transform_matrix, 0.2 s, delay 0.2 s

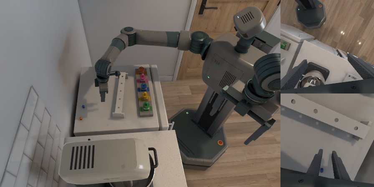R 680 -414 937, 11 -5 -99, 47 88 1, 29. L 538 234 1351, 0 0 -100, 0 100 0, 128. Base. Camera 993 278 1940, -41 -45 -79, -77 64 3
right matrix: -0.876 0.468 0.112 0.680 0.465 0.883 -0.053 -0.414 -0.124 0.005 -0.992 0.937; gripper: 0.029
left matrix: -1.000 -0.001 -0.001 0.538 -0.001 1.000 0.002 0.234 0.001 0.002 -1.000 1.351; gripper: 0.128
base: 0.000 0.000 0.000

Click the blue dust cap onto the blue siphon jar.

right matrix: -0.894 0.429 0.128 0.769 0.426 0.903 -0.055 -0.468 -0.139 0.005 -0.990 0.904
left matrix: -1.000 0.000 -0.001 0.538 0.000 1.000 0.001 0.234 0.001 0.001 -1.000 1.351
